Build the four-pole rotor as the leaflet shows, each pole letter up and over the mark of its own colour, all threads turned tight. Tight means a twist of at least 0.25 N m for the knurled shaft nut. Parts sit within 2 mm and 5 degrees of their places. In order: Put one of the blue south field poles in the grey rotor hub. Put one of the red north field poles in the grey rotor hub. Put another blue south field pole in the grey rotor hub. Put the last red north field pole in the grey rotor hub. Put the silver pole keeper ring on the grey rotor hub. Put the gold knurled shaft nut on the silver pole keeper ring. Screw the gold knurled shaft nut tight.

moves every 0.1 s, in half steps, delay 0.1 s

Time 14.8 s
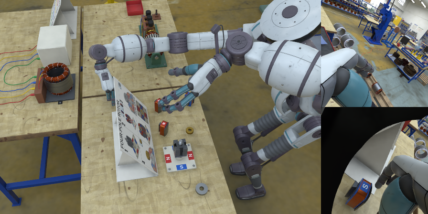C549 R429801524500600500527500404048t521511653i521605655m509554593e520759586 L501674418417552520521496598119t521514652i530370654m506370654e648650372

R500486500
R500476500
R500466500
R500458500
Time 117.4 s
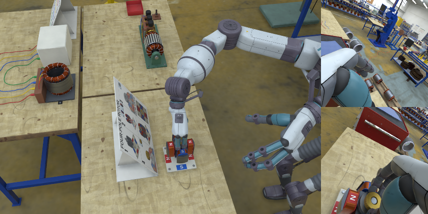C549 R517779438501600502486502401031t517530653i534581654m509581654e579724556 L557674368417552520522496598119t521514652i530370654m506370654e704650322

R508500498499572503500
R508500498501570502500
R507502497501568502500
R507502497499568503500e505462491
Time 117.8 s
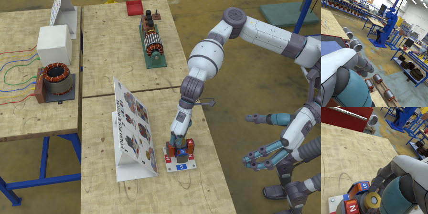C549 R517779438501600501441501419031t518531653i534582654m509581654e582712561 L557674368417552520522496598119t521514652i530370654m506370654e704650322

R507502497501572502500e499468480
R507502497501578502500t507517496m500491497e494468465
R505500496501584502500e490464447
R506500495503592501500
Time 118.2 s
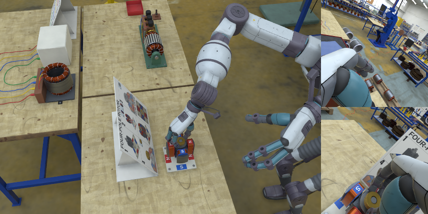C549 R517779439501600500409501459030t519532653i534583654m509582654e583704557 L557674368417552520521497598119t521514652i530370654m506370654e704650322

R504500494503600501500e481468411
R504500494504606503500
R504500494505608502500e480480385
R501500493505608502500
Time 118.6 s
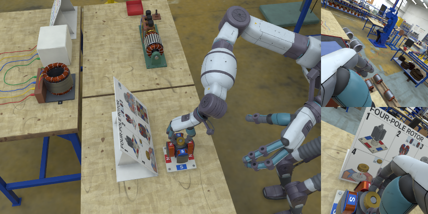C549 R517779439501600499403501526030t520532653i534583654m509581654e579699543 L557674368417552520521497598119t521514652i530370654m506370654e704650323

R499498494504606500500i498490498e483504384
R499498494504594500500
R499498494504574500500
R500498496504544500500
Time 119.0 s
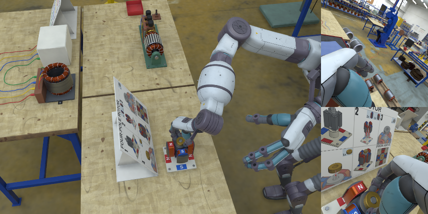C549 R518779438501600499442501581031t520531653i534583655m509581654e576700522 L557674368417552520521496598119t521514652i530370654m506370654e704650323

R498498496503520501500e499500470
hold
hold
hold
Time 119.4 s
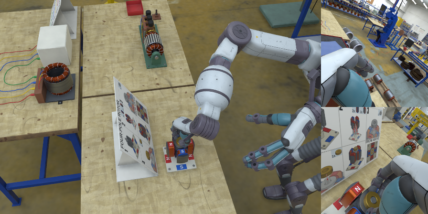C549 R518779438500600500453500588031t520531653i534583655m509581654e575701516 L557674368417551520521496598119t521514652i530370654m506370654e704650322

Rt504510498i499493498m500494498
R498498496500496500500t501502500i500498500m500499500
R498498496500482500500t500499500i500501500m500501500
R498500496500464500500
R499500498499436498500t500499500i500501500e507484556
